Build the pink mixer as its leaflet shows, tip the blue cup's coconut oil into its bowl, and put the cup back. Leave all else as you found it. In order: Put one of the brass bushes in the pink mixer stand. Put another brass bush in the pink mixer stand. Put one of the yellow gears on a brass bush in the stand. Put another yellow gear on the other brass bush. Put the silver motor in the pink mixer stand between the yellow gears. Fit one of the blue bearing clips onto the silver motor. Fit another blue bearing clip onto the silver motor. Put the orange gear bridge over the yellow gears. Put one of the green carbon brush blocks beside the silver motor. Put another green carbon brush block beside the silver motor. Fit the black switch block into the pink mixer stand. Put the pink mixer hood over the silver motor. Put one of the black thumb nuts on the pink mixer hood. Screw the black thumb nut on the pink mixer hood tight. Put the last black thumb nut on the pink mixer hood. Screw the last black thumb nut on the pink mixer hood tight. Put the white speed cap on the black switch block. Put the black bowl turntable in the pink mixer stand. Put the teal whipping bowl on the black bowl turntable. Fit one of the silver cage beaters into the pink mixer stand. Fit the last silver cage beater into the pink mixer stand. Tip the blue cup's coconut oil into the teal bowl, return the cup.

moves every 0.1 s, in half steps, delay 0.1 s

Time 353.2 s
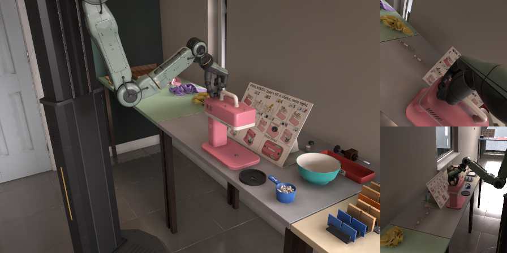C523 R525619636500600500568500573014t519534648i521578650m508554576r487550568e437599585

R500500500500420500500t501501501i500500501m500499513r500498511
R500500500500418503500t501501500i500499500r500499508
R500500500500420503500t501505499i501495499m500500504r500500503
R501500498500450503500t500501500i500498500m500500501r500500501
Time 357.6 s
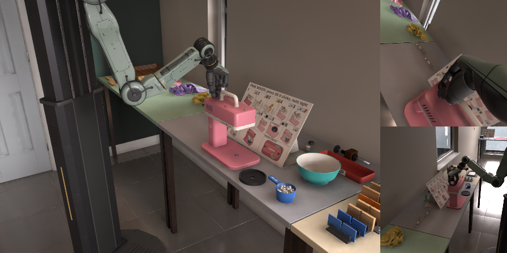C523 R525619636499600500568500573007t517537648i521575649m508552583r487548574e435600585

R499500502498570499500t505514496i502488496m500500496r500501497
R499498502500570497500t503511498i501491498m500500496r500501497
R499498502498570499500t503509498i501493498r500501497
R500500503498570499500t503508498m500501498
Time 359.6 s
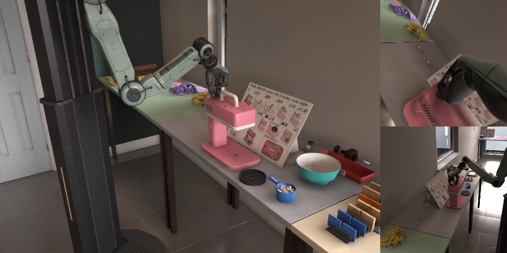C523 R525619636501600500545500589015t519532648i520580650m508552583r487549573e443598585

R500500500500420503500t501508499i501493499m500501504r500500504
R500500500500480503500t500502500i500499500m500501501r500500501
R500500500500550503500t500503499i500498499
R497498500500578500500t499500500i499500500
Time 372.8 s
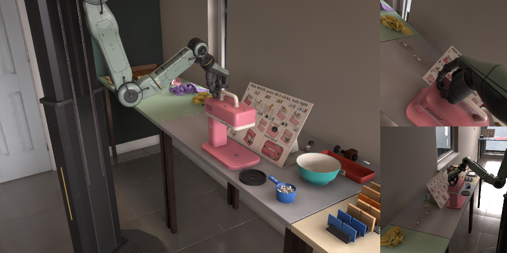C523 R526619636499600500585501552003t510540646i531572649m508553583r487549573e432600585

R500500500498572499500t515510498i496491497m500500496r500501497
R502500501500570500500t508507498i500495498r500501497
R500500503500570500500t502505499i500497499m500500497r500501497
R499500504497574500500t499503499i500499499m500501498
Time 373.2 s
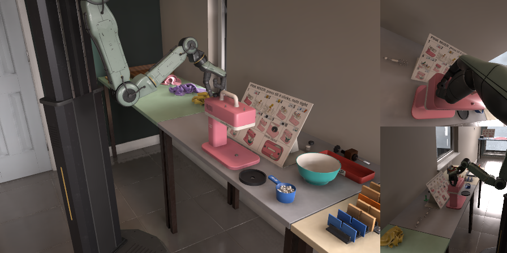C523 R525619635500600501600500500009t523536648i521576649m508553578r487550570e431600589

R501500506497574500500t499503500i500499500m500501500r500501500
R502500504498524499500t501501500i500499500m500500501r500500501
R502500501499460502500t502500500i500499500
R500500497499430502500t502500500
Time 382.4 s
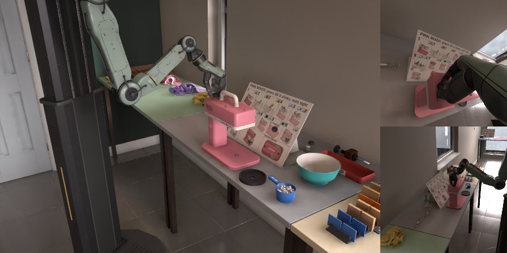C523 R525619636500600501597500477010t519536648i521577650m508553577r487550569e434599593

R502500501498484499500t500501500i500499500m500499501r500499501
R503500500500438500500t501500500i500500499r500499501
R500498497500428500500i500501500
R500500497500428500500t499500500
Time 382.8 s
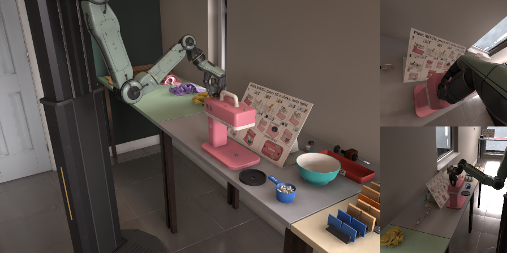C523 R525619636500600500600500494012t520535649i521577649m508553578r487550570e431600589

R502500501500428500500t499499500i500501500
R502502501500430500500t499498500i500501500
R500500500503430500500
R500500500503430500500
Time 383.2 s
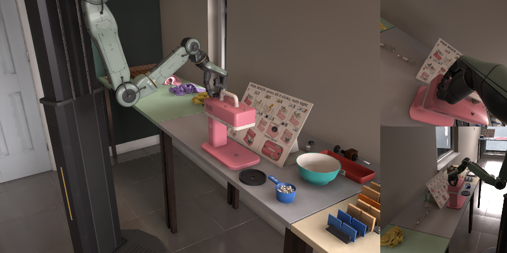C523 R525619636500600499589500546014t519533649i521579650m508553578r487550570e432600585

R500500497500430500500
R501500498500426500500t501499500m500499504r500499504
R502500501500422503500t501498500i500501500m500497505r500499506
R502500501500418503500t501502500i500498500m500500511r500499509
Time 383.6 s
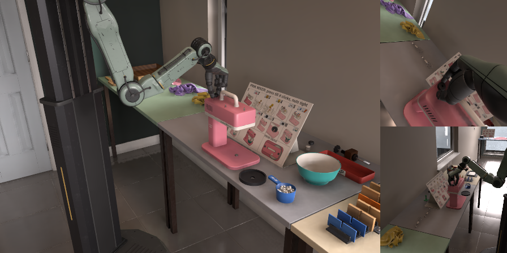C523 R525619636501600500550500586014t519532649i521580650m508552580r487549572e442598585

R501500498500414503500t501509499i500493499m500501507r500500505
R501498498502432501500t500501500i499500500m500502505r500500503
R500498500502468501500t500501500i500499500
Rt499508498i501492498m500501498r500500498
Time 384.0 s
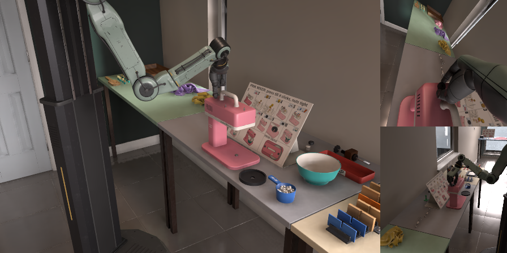C523 R526619636501600501499499600012t520534649i520578650m508552589r487548579e453594587

Rt501516496i503484496m500500496r500500496
Rt502518495i503482495
R500500500499520502500t502514496i502487496m500500496r500500497
R500500500499556502500t501512497i501489497m500500496r500500497
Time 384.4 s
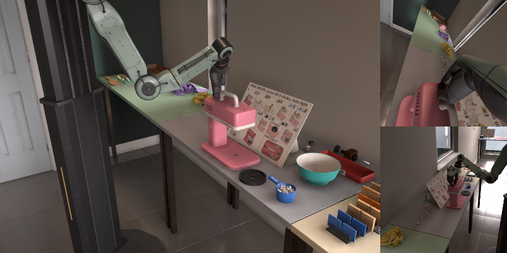C523 R526619636500600500500500600009t520536648i521576650m508552585r487548576e452594587

R498498499500578500500t501509498i501493498m500500496r500500497
R497498500500582497500t501507499i500495499m500500496r500501497
R500500500500580497500t502504499i500497499m500500496r500501497
R500500500500576500500t503503499i500498499m500501498r500501498
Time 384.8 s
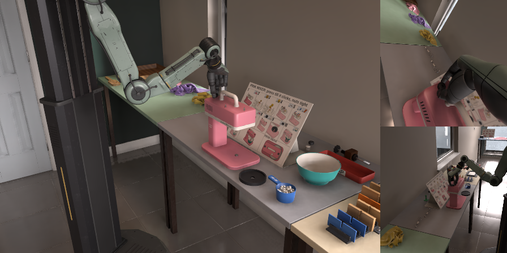C523 R525619636500600500555500584010t518536649i521576650m508553580r487549572e438599585

R500500500500572500500t503502500i500499500m500500501r500501500
R500500500498570499500m500500503r500500502
R499500502498568499500t502506499i500496499
R499500502498570499500i500495499m500501500r499500500
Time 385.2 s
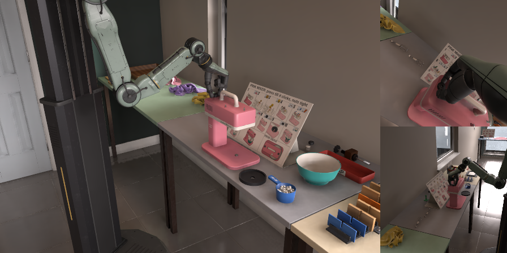C523 R526619636499600501591501542011t520535649i521577650m508553581r487550572e431600586

R499500502498570499500r500501499
R500500503498570499500t501504499i500497499
R500500503497574500500t501503500i500498500m500499501r500500501
R500500503497576500500t501502500i500499500m500500502r500499502
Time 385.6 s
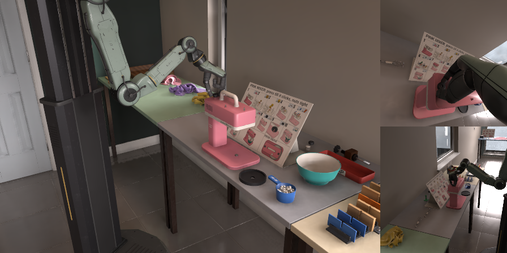C523 R525619636500600501599500489010t520536649i521576650m508554580r487551571e433599591

R500500503497536500500t501501500i500499500m500500501r500500501
R502500501499472502500t500500499i500499500m500501499r500501499
R501500498499434502500i500500499
R500500497500426500500t500499500i500501500r500500499
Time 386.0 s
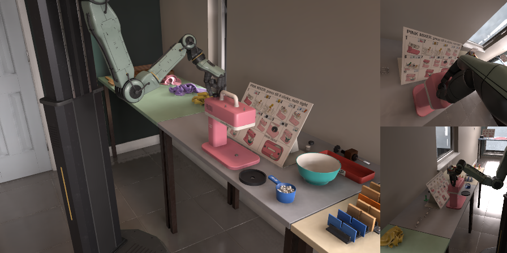C523 R526619636500600500598500482012t520534649i521577650m509554581r486551572e432600590

R498500499500428500500
R500500500500428500500t500499500i500502500
R500502500502428501500t500498500i500503500
R500502500502428501500t500497500m500499502r500499502
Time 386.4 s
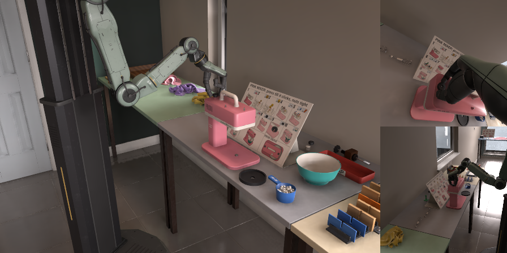C523 R525619636500600499593501536014t520533649i521579650m509554580r486551571e431600586

R500500500503428500500t500498500m500498504r500499505
R501500498503430500500m500499506r500499505
R501500498500426500500m499500505r500499504
R500500500499420502500t500501500m499500506r500499504
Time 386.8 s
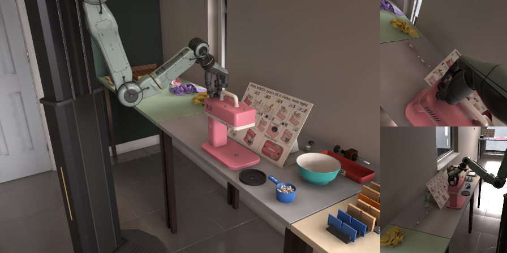C523 R525619636501600500561500580016t520531649i521581650m509552585r487549576e439599585

R502500501500418503500t500504500i500496500
R502500501502416501500t500508499i500493499m500500501r500500501
R501498498502466501500t502520494i503480494m500500497r500501497
R498498499500538503500t503529489i505472489m500500496r500500496
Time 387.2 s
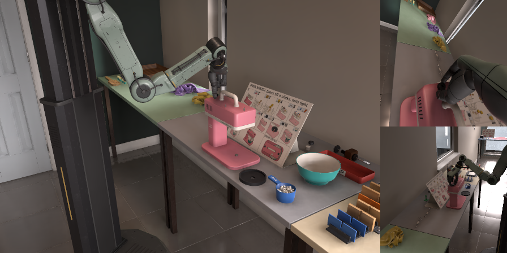C523 R526619636501600500507500600010t520535649i521577650m508552589r487548579e451595586

R497498500499574502500t501520494i503481494m500500496
R497498500500580500500t501514496i501487496m500500496r500500497
R497498500501580498500t504514496m500500496r500500497
R500498500498576499500t505512497i501489497m500500496r500500497
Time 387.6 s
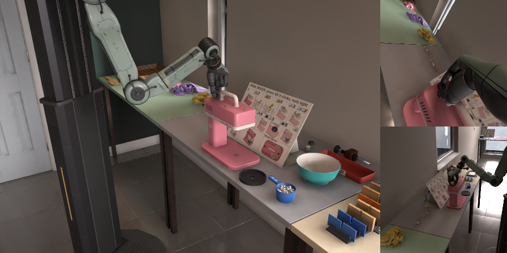C523 R525619636499600501563500577008t517537648i521576649m508552583r487549574e437599585

R500498500498570499500t505509498i501492498m500500496r500501497
R499498502498570499500t503507498i500494498m500500496r500501497
R499498502498570499500t502506499i500495499m500500496r500501497
R499500502498570499500t502505499i500496499m500501497r500501497
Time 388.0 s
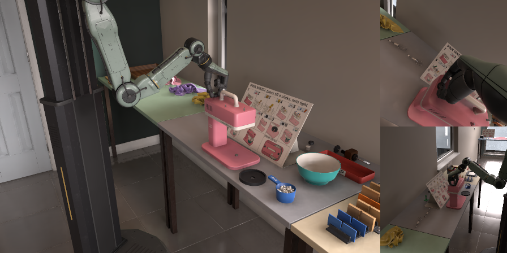C523 R525619636499600500592501540009t519536648i521576649m508552578r486550570e431600586

R500498503498570499500t502506499i501495499
R502498501500572500500t502505499m500502499r500502498
R502500501500576500500t502506499m500501500r500501499
R500498503497574500500t502505499i500497499r500501500
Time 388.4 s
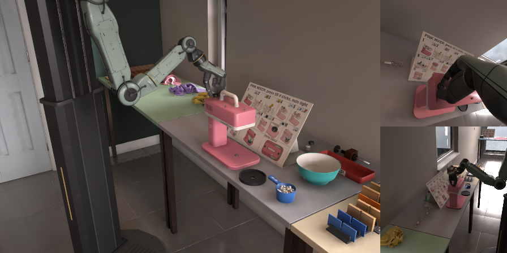C523 R525619636500600501599500486010t519536648i521576650m508554576r486551567e433599591

R500498503497524500500t501502500i500499500r500499501
R502500501497460500500t500500499i500501500m500499500
R501500498499430502500t500499500r500499500
R500500497500426500500i500501500
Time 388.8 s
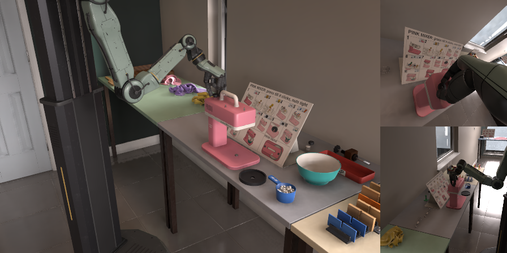C523 R526619636500600500599500485012t520534648i521577650m508553576r486551568e432600590

R498500499501428498500t500499500i500501500
R500500500500430500500t500498500i500502500
R502500501500430500500
R502500501502430501500
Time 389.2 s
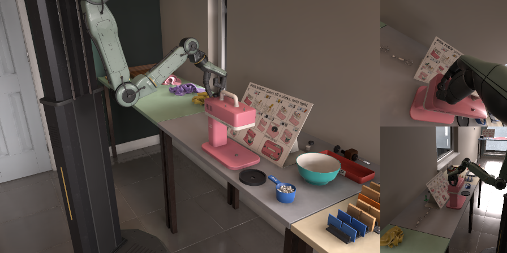C523 R525619636500600499592500539014t520533649i521579650m508553576r486551568e431600586

R498500499502430501500t500499500m500499506r500499505
R498500499502428501500i499501500m500500507r500498507
R500500500502424501500t500499500m500500507r500498509
R502502501500420503500t500501500m500500509r500499508
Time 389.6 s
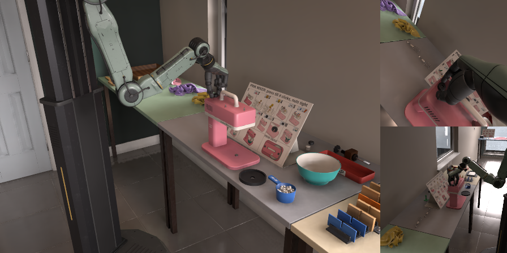C523 R525619636501600500558500581016t519532648i521580650m508552582r487549573e439599585

R503500500499416502500t500501500i500501500r500500505
R501500498502422501500t501509498i501492498m500500503r500500501
R498500499502480501500t500501500i500500501m500501501r500500501
R498498499500548503500t500501501i500498501
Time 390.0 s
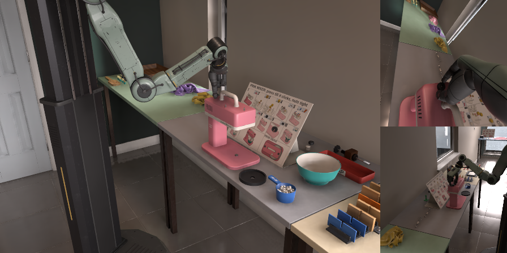C523 R526619636501600500507500600011t520535648i521577649m508552589r487548579e450595586

R496498499499578502500t500511498i501491498m500500499r500500499
R496500502500582500500t503528491i505473490m500500496r500500496
R499500502500578500500t503529489i505472489
R502500501500574500500t504520494i502481494m500500496r500500496
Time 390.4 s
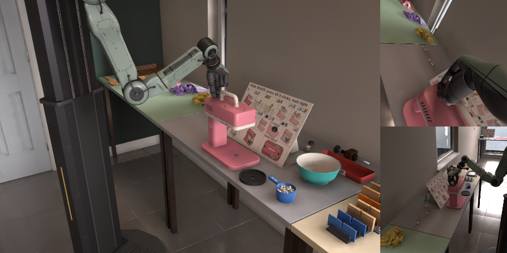C523 R525619636500600500559500580007t517538648i522576649m508553586r487548577e437599585

R500498503498572499500t505514496i500487496m500500496r500500497
R499498502498572499500t505511497i500491497m500500496r500500497
R500500500498570499500t504508498i501494499m500500496r500501497
R502500501498570499500t503505499i500496499m500500496r500501497
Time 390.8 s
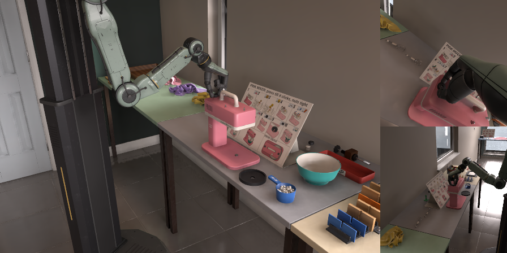C523 R525619636499600500593501537008t519537648i521576649m508553581r487548573e431600586

R500500503498572499500t502503499i500498499r500501497
R500500503500572500500i500499500m500501499r500501498
R502500501500576500500t501502500m500500502r500501501
R502498501498574499500t501505499i500497499m500500504r500500503
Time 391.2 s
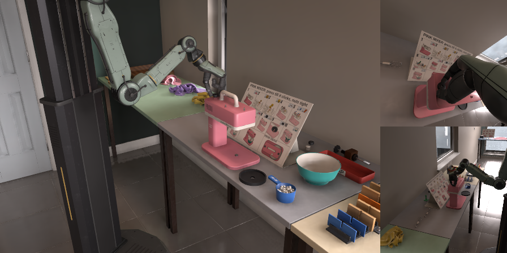C523 R525619636500600501599500483010t519536648i521577650m508553578r487550570e433599592

R502498501497546500500t502508498i501494498m500500501r500500501
R502500501497516500500t502506499i500496499m500500499r500501499
Rr500501498
R502498501t503510498i501494499m500500498r500501498
